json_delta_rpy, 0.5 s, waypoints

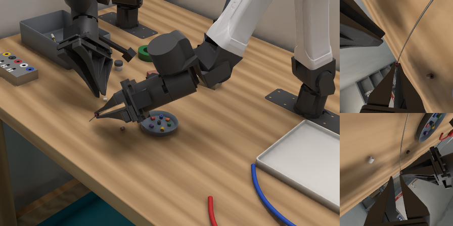R 415 -9 47, 52 64 -56, -34 76 55, 14. L 457 41 36, 69 -57 -44, 1 62 -79, 7. Camera 956 615 556, -65 -52 -56, -67 74 9

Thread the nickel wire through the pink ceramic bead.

{"right": {"position": {"x": 3.8, "y": -46.6, "z": 16.7}, "rotation": {"roll": -12.4, "pitch": 4.5, "yaw": 6.6}}, "left": {"position": {"x": 5.5, "y": -7.7, "z": 10.9}, "rotation": {"roll": 14.3, "pitch": 5.8, "yaw": 3.1}, "grip": 0.06}}
